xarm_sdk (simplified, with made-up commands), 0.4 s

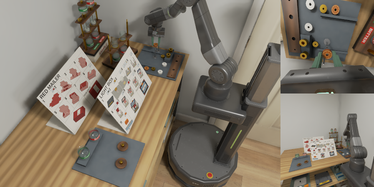R 522 -271 118, 0 1 -100, 98 21 0, 31. Base. Camera 162 1042 1165, 22 -61 -76, -94 -34 0
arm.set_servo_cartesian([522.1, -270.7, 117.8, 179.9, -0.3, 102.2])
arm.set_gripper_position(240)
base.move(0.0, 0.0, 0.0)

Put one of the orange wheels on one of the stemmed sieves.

arm.set_servo_cartesian([520.7, -262.6, 112.2, 180.0, -0.3, 102.7])
arm.set_gripper_position(1)
